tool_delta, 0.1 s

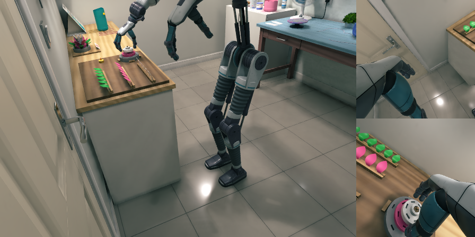R -389 497 1657, -2 100 0, -91 -2 -41, 81, tips 21 7 153, 33 108 155, 9 109 155. L 26 250 822, 27 96 12, 87 -30 39, 119, tips 22 14 152, 30 -130 154, 6 -130 154. Base. Camera 1398, -4 56 83, 100 7 0

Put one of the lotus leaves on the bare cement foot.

R500500494500500500499t500500500i500500500m500500500 L500500500 B500500500
